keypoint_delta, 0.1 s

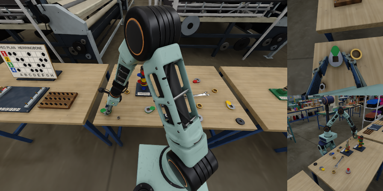R -262 609 356, -49 87 -8, -15 0 99, 55. Base. Camera 1487, 0 78 62, 100 0 0

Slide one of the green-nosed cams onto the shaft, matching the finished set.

R516482501496500510504500502 B500500500
